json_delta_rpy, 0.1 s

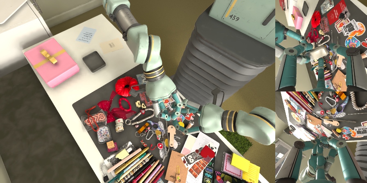R 516 -32 155, 17 66 -73, -97 0 -23, 8, tips 0 -11 144, 12 2 145, -12 3 145. L 478 -12 129, 21 -75 -63, -82 22 -53, 52, tips 0 34 147, 29 -17 146, -29 -17 147. Camera 722 -20 664, -36 -27 -90, -66 75 4

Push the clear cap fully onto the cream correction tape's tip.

{"right": {"position": {"x": 5.8, "y": -3.9, "z": 4.0}, "grip": 0.14}, "left": {"position": {"x": -0.2, "y": 1.6, "z": 1.2}}}
